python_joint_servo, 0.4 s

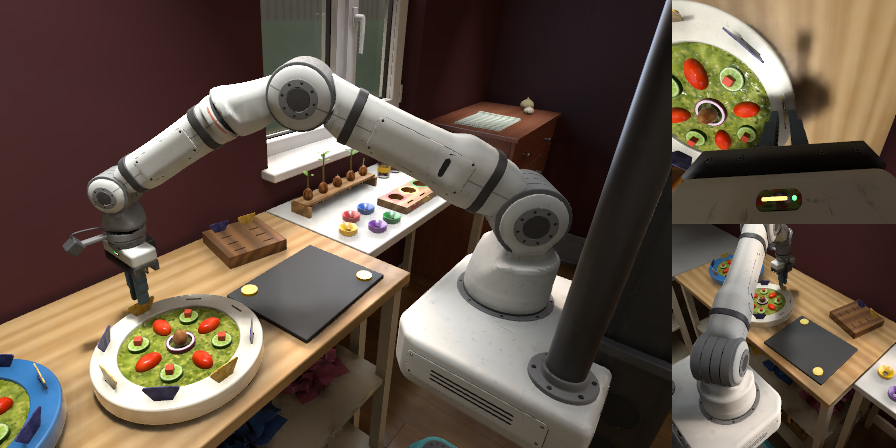R joints -35 59 65 0 56 -56, 624 398 887, -1 0 -100, 100 2 -1, 14. Torso joints 545. Base. Camera -101 689 1406, 56 -69 -45, -77 -64 3
arm.servo_j([-0.613, 1.035, 1.130, 0.006, 0.981, -0.978])
arm.gripper.move(0.014)
torso.move(0.545)
base.move(0.000, 0.000, 0.000)

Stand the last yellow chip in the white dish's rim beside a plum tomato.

arm.servo_j([-0.559, 1.000, 1.169, 0.006, 0.977, -1.017])
arm.gripper.move(0.001)
